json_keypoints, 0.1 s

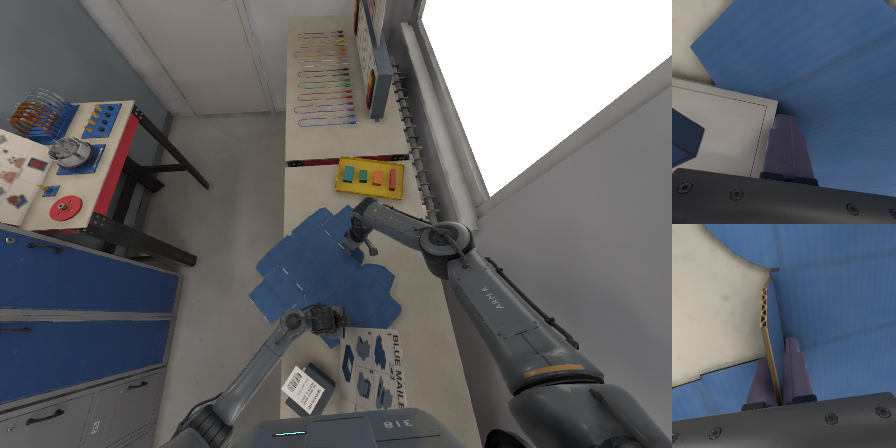R 471 -81 19, -19 20 -96, -65 71 27, 6. L 196 -38 28, -9 -37 -93, 99 -8 -7, 0. Base. Head -4 67. Camera 218 -4 924, 39 -3 -92, -7 -100 0
{"right": {"points": [494.2, -104.6, 134.1, 479.7, -90.4, 15.1, 462.6, -71.9, 22.3]}, "left": {"points": [207.5, 6.4, 139.2, 206.3, -38.6, 27.5, 186.4, -37.0, 28.8]}, "base": [0.0, 0.0, 0.000], "head": [-0.072, 1.174]}

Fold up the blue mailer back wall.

{"right": {"points": [493.3, -104.1, 134.7, 477.4, -88.0, 16.5, 464.1, -73.6, 22.0]}, "left": {"points": [207.3, 6.4, 139.1, 206.2, -38.6, 27.4, 186.2, -37.0, 28.8]}}
